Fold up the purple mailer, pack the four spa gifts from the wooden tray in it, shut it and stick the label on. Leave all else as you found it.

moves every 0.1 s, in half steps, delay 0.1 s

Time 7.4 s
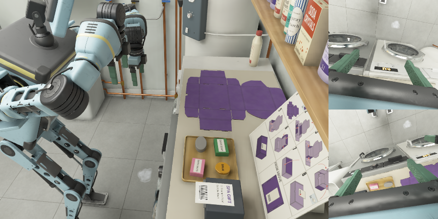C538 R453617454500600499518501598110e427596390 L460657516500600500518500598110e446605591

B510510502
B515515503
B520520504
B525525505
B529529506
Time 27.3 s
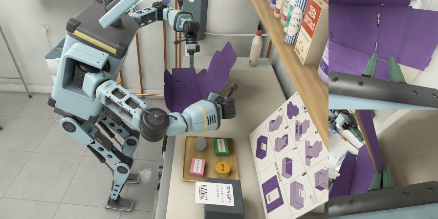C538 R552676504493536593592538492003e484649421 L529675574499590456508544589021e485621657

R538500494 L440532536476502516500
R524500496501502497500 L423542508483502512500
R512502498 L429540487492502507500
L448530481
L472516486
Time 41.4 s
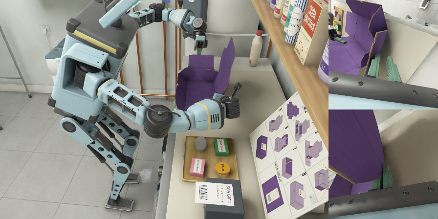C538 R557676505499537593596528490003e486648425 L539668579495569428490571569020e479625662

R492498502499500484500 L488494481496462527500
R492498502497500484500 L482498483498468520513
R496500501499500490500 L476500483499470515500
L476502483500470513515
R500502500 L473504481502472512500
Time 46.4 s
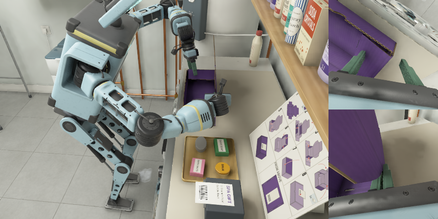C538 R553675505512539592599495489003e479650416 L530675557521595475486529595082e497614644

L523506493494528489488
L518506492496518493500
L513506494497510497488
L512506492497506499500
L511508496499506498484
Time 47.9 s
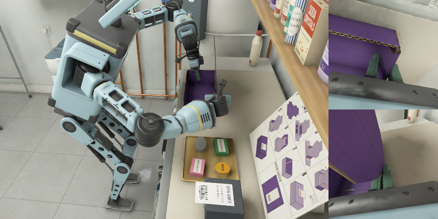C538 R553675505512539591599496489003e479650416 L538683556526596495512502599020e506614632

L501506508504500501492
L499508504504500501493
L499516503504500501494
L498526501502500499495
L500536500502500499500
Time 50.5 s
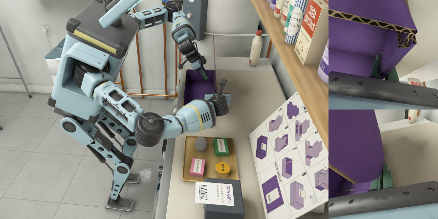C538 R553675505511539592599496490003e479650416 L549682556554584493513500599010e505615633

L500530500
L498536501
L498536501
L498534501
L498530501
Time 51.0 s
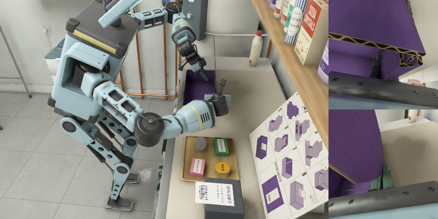C538 R552675505511539591599496489003e479650416 L550685556554584493513501599010e506617632

L500516500
L500502500
L500498500
hold
R500502500
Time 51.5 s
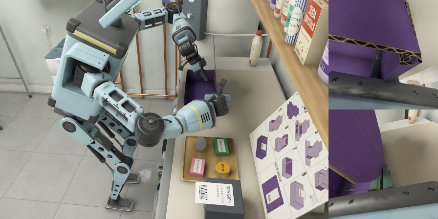C538 R553675505511539592599495490003e479650416 L549685556553585493512500599010e506617632

hold
R500504500499500498516 L502502499499502498495
L502504499499502498495
R501496497 L502506499499502498495
R501468489500502506500
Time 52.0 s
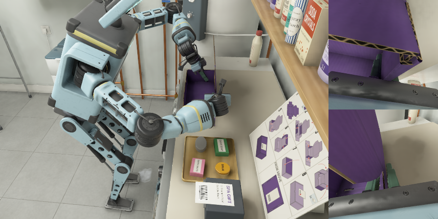C538 R552675505512539591599494490019e479650416 L549685556553584493513500599009e505617632

R500440481502504512500
R501430485502502514500
R506440492503500516500
R520464496502500520500
R532486496502500525500
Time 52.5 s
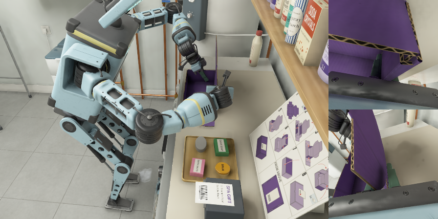C538 R553662502510539592599504488019e480643414 L549685556553585492513501599009e505617632

R532496494502500520500
R524500488502500514500
R510504465499500498500
R501506445497502484500e478498469
R499510446496506482500e471498463
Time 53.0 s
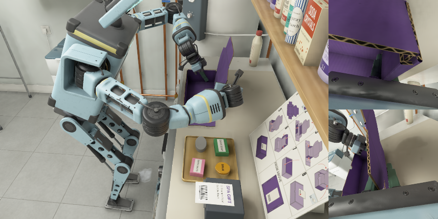C538 R559660499504538592598518489019e485641419 L549685556552585493512501599009e506617632

R500516460499508490493
R499540465500510506500
R496568461501512523481
R496584480501510529500
R494582506500508527500
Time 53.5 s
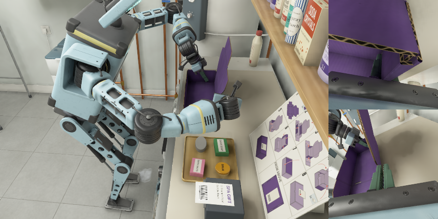C538 R558668487511539591596518481000e479644413 L549685556552585493513501599009e506617632

R473554513500506513500
R450526501499504498500
R439508505499504484500
R436502523500504475500
R444502541500506473500e453504465
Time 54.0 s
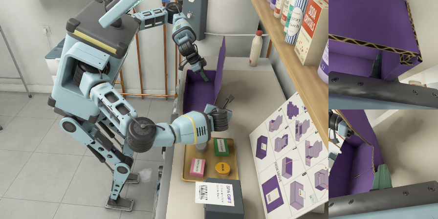C538 R549680488514540591594524475000e471649408 L549685556553585492514501599009e505617632

R457500556501506470500e470506480
R477500566501506470500
R496500566500504475500
R513500561501502483500
R527500552501502491500
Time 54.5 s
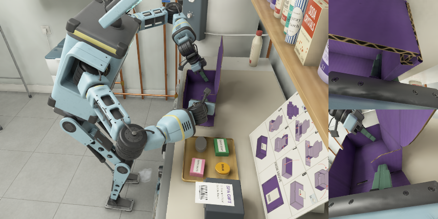C538 R540680503529534590595499470000e465652404 L549685556553585492514501599009e505617633

R534500540
R536500526
R528500516
R516500505
R486500490
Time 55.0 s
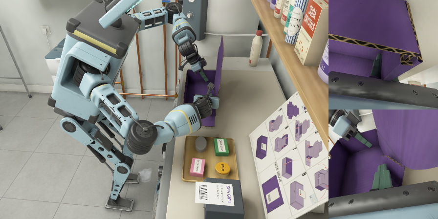C538 R548680512531532590595495469000e473654412 L549685556553585492513501599009e505617632

R462500472
R455500451500498506500 L501504502
R460500435497496509500
R463496424485492492500
R457492419472486471500e448458450
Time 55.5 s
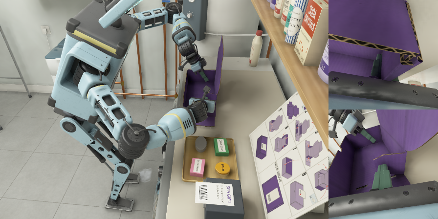C538 R540680503528534590596498471000e465653404 L549685556553585492513501599009e505617632

R443492426466478467500e444454451
R430496439467472469500e445460459
R421500450470468472500e445466465
R414502462471464474500
R412504486474456471500
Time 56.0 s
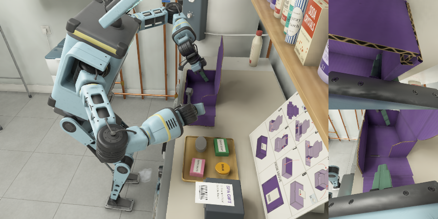C538 R524679484522551583594466495000e450642392 L549685556553585492513501599009e505617632

R417504510477452468500
R443502527483456468500
R471500533490466470500
R488500523496480482500
hold
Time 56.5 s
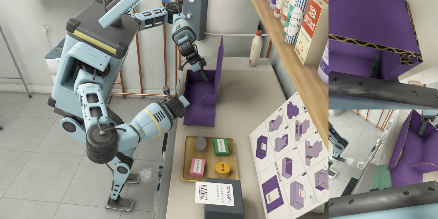C538 R506679486508561579574443536000e445640390 L549685556553585492513501599009e505617632

hold
hold
R507502527
R513502548500502500500
R529502533e540506519
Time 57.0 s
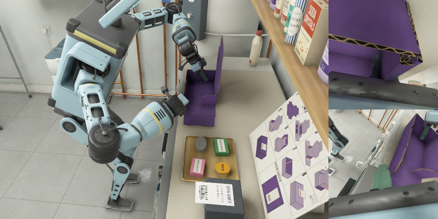C538 R506679489507561579572442539000e447641391 L549685556553585492513501599009e505617633

R547504502497500499500
R559504496494498496500
R565502506493498492500
R565500525493498492500
R558498542491498492500
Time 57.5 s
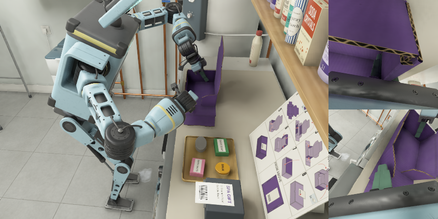C538 R518680493509564577569441541000e458643397 L549685556553585493513501599009e505617632

R539500557491498492500
R522500562493498492500
R503500562493498492500e539494529
R489500556494500494500e530490522
R477500545496500495500
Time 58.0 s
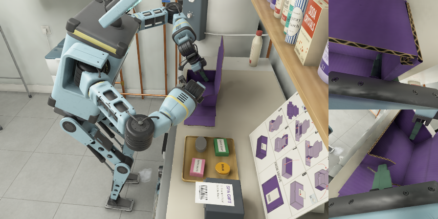C538 R527680508512568572564439547000e473644407 L549685556553585493513501599009e506617632

R471500534
R476500523
R487500511
R511500488
R533500464501500504500
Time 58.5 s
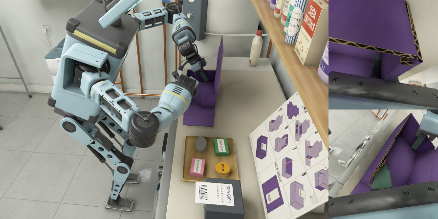C538 R521680516513569571562438548000e475643409 L549685556553585492514501599009e505617633

R532500442504502505500
R518500427506502504500
R506490414499494496500
R497480406491488486500
R494476403488486483500 L501504504497500497500
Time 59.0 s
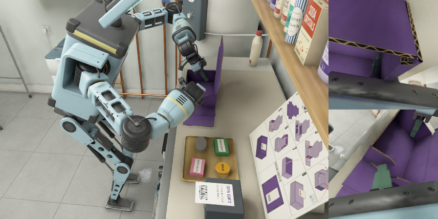C538 R527679499512568572563439548000e468643403 L549685556553585492514501599009e505617633

R494476403489486487500e452472463 L501502504495500497500
R498478402493486492500e457472470 L501502504493500498500e494500514
R498484402494484494500 L501502504491500499500
R494500403493484490500 L501500504489500499500
R493518412493484490500 L501500504491502499500
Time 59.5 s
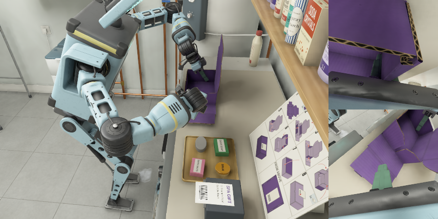C538 R526673472510572568548436560000e455636393 L549685556553584488513506599009e504617635

R496538441496488493500 L501500502495502497500
R499548471 L501500502497500499500
R499536490
hold
hold
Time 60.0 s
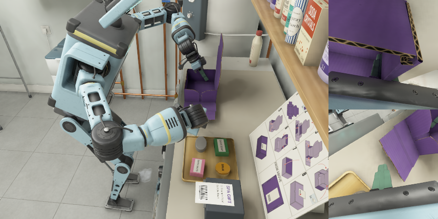C538 R525682459508574567540436566000e449638391 L549685557552584484513510599009e503618637

hold
R506512513
R509522527
R507518542499498498500
R506508551500494494500 L502502499
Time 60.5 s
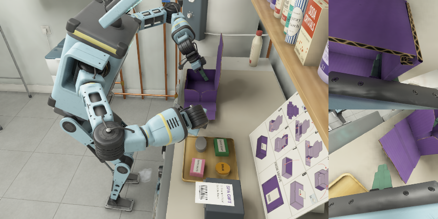C538 R526684461509574567540436566000e451639392 L549685557553584485513510599009e503618637

R502494546508490485500e510504505 L502502499506502498500
R497480537514488479500 L501504497510500497500
R498456534508486474500 L501504496513500496500
R502436537500486473512 L501504497513500496500
R506434546495486470500 L501504497507498496500
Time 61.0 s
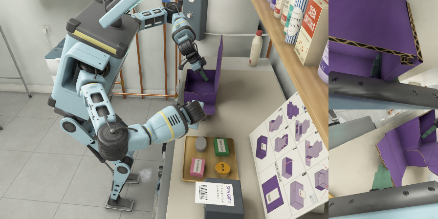C538 R526680472513568572523427565000e453640393 L549685556553584490514503599009e505617634

R508444552494486468522
R509458560494488468500
R513470565497490472514
R514480569502492480500
R514484569506496487500e537506524
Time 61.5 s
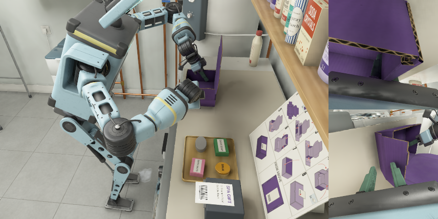C538 R528667487524566571494428569040e459638396 L549685556553584492515501599009e505617633

R510492558504500492500e535500522
R506500546495502497505
R505514541484504503500
R505524536477506505503
R505534528470508505500
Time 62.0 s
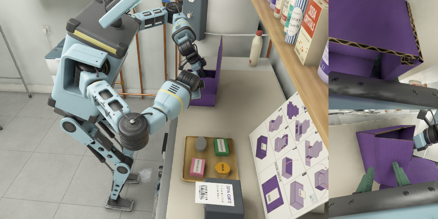C538 R531665502527567569490431571045e470638403 L549685556553584492514501599009e505617633

R502540520466508505500
R499542509464510505500
R497540499463510508490
R496538493460510507500
R497532490458512505479 L502504499
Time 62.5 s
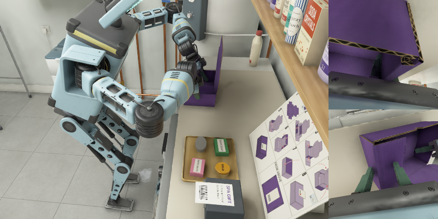C538 R531674507529586543499455589045e482634413 L549685556553585492514501599009e505617633

R494530489456512508500
R494530494460510507509
R508530498468508498500e531486549
R523526499475506487503e524490541
R534520495480506477500e517496532
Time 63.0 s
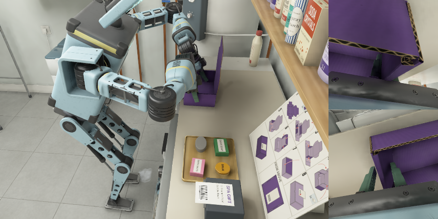C538 R531681505530595507510490599036e492629427 L549685556552585492514501599009e505617632

R537516490483506472483e511498522
R534508483489504472500
R532504477494500475490
R527510479494502483490
R518518486495504491491
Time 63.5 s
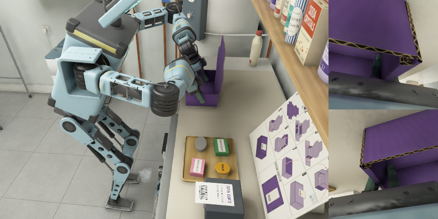C538 R539683503551586496511498599018e493628430 L550685557553585494510500600009e506617632

R511528490
R508536493496502501497
R504538494
R504540494498504501497
R502538493
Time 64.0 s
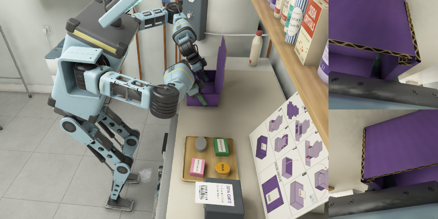C538 R541685502555584495511499599011e493629430 L550685557552585495510500600009e506617631

R502536493499504503500
R502522493
R503508495
R503504495
hold
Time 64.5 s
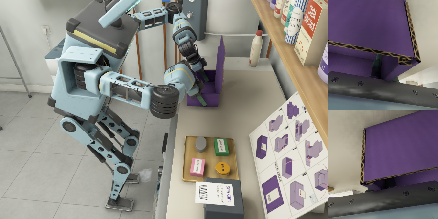C538 R541686502554584495511499599010e493629430 L550685557552585495510500600009e506617631

hold
R498502488498502501500 L496500489499504498500
R493500477500500500500 L493500477500502500500
R487498460 L488500462
R483498447500504500500 L485500446e521496453
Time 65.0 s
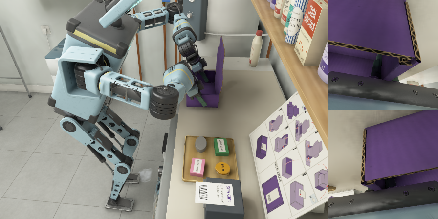C538 R540686500554584495510499599010e492629427 L549685554553585494510500600009e507617630

R480500439 L484500438e523496442
R480500437 L482500437500502500500e521500443
R482500445 L482500445e517502448
R486500456500504500500 L488500456500502500500
R491500473 L493500473
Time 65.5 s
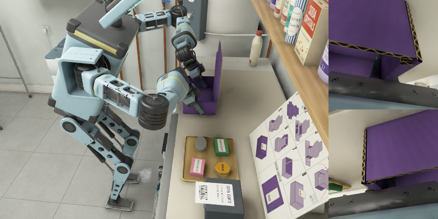C538 R535686484555584494511499599010e483629414 L545685539552585494510500599009e512617616

R496500489500502500515 L496500489500502500515
R499500496 L499500496
hold
hold
R500498500 L498498501
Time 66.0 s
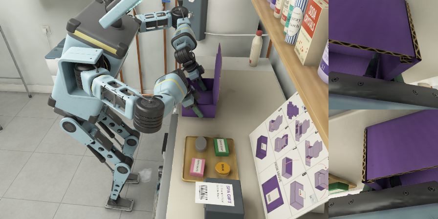C538 R534685481554584494512499599025e480628411 L544685535552585494512500599024e513617613

R496480501 L488482502
R490454501500502500500 L478460503
R484426501501506502500 L464434505e493460511
R480410496504514505506 L454416508e489446512
R474408477511532509500 L452412522499500504500
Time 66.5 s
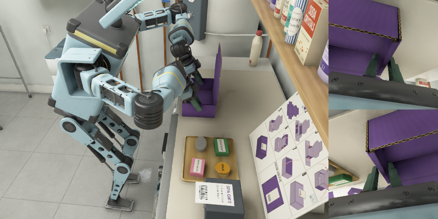C538 R531674481553584492516499599025e480624410 L538674536552585493512500599024e512613614

R468420454518550515509 L458422539497500511503
R467448429521558519500 L471446566494502521500
R473472410521560519509 L485466591492504528506e446494612
R489492401520562517500 L493482603491504530500
R506502401518560517509e452504463 L496486604489504531505
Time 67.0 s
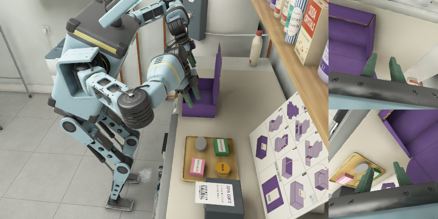C538 R524658463535593486561489579049e472616403 L530658553538592488514507599031e503604632

R529508409521560519500e473500481 L496488604489504531500
R549510417521560519509e492502494 L495488601491502530504
R562512423520558517500e511506507 L497490581493502525500
R567518428518558517500 L498494558495502518500
R569524434518560517500 L499496530
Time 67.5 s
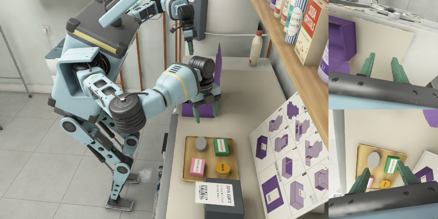C538 R535661440511599491595492531067e466617399 L528655578514597478513520597040e485609656

R563532440518556515500 L501500510
R545540458511536509500
R526542477505516503500 L500500500500500500500
R510528493
hold
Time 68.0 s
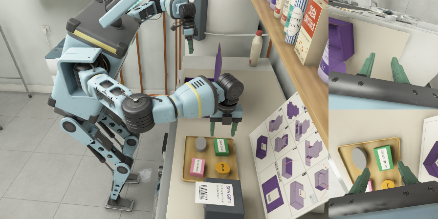C538 R547670428500600501600500496067e474621404 L528654580512597478513521597040e483610658

hold
hold
R502524499
R501546497500502500500
R501558497
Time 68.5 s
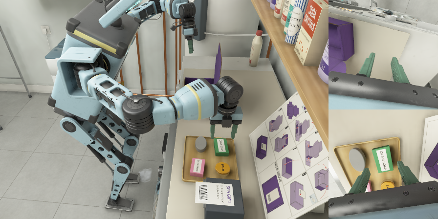C538 R547674428500600500600500497067e474623404 L528654580512597478513521597040e483610658

R502556499
R500546500
R500530500
R500514500
R500508500
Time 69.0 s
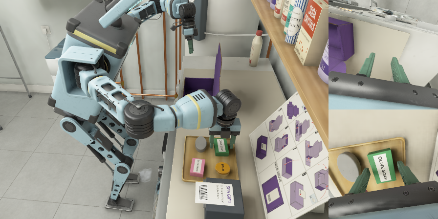C538 R547685428500600500600500496067e474628404 L528654580512597478513521597040e483610658

hold
R500500500
R500498500500500500481
hold
hold
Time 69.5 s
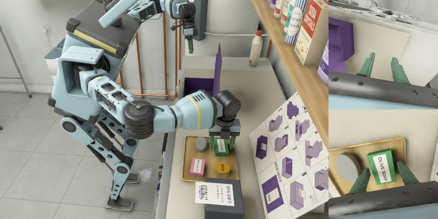C538 R547686428500600500600500496058e474628404 L528654580512597478513521597040e483610658

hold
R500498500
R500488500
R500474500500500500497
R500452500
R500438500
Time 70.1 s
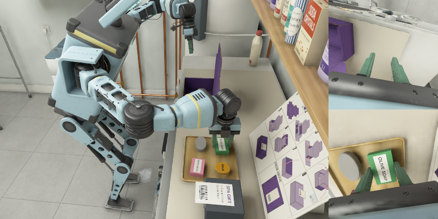C538 R548683428500600500600500496050e473627404 L528654580512597478513521597040e483610658

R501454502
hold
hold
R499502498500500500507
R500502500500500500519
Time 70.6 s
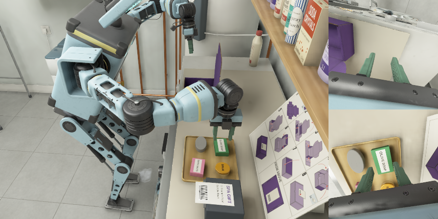C538 R548675428500600500600500496047e474624404 L528654580512597478513521597040e483610658

R500506500500498500500
R501512502
R500520500
R500528500
R500534500
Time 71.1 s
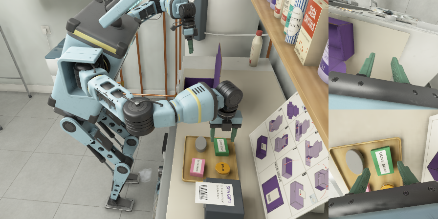C538 R547677428500600500600500497066e474625404 L528654580512597478513521597040e483610658

R500534500
R500528500
R500522500
R500514500
R500508500
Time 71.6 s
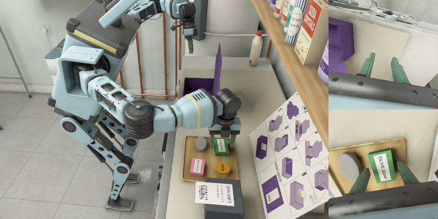C538 R547685428500600500600500497066e474628404 L528654580512597478513521597040e483610658

hold
hold
R502498499500500500497
hold
R500500500500500500497
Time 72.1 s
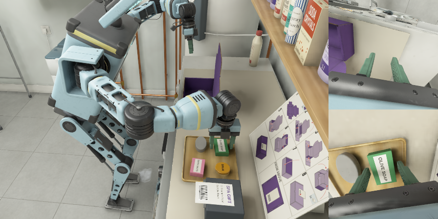C538 R548686428500600500600500497063e474629404 L528654580512597478513521597040e483610658

hold
R500500500500500500497
hold
R500500500500500500497
hold
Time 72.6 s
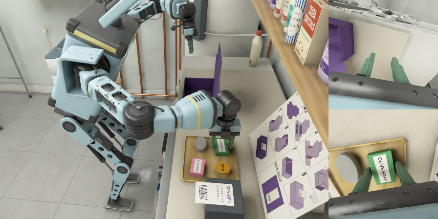C538 R548686428500600500600500497057e474629405 L528654580512597478513521597040e483610658

R500500500500500500497
hold
R500500500500500500497
hold
R500498500500500500497
R500488500
